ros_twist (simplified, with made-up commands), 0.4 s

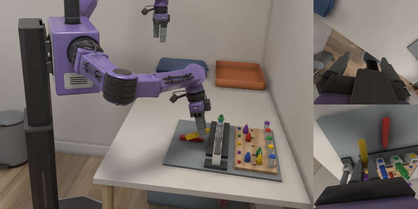R 460 -405 899, 21 -13 -97, 50 86 -1, 17. L 501 241 1102, 0 0 -100, 0 -100 0, 94. Base. Camera -106 -1523 1506, 30 87 -38, 95 -31 4

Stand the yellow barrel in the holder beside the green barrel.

right_twist: {linear: {x: 0.173, y: 0.153, z: 0.137}, angular: {x: -0.69, y: -1.16, z: 0.00}}
right_gripper: {position: 0.000}
left_twist: {linear: {x: 0.000, y: 0.000, z: 0.000}, angular: {x: 0.00, y: 0.00, z: 0.00}}
left_gripper: {position: 0.094}
cmd_vel: {linear: {x: 0.000, y: 0.000}, angular: {z: 0.000}}
